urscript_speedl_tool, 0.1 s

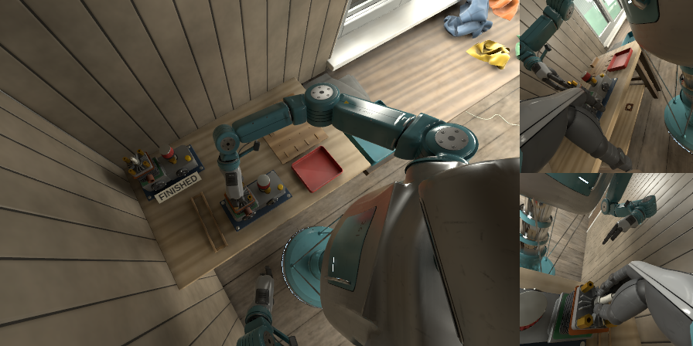R -93 788 216, -1 100 0, 4 0 -100, 13, tips 16 32 124, 25 58 125, 7 61 125. L -4 819 -69, 0 100 0, -5 0 -100, 64, tips 15 7 124, 15 -100 125, 7 -44 75. Base. Camera 993, -3 94 35, 100 3 0

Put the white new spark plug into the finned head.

speedl(in_tool([0.000, 0.000, 0.000, 0.00, 0.00, 0.00]), a=5) # right
rq_move(213) # right
set_thumb([-0.002, -0.040, 0.004]) # right
set_index([-0.002, 0.035, 0.002]) # right
set_middle([-0.004, 0.033, 0.003]) # right
speedl(in_tool([0.000, 0.000, 0.000, 0.00, 0.00, 0.00]), a=5) # left
rq_move(83) # left
set_thumb([0.000, 0.000, 0.000]) # left
set_index([0.000, 0.000, 0.000]) # left
set_middle([0.000, 0.000, 0.000]) # left
set_base([0.000, 0.000, 0.00])
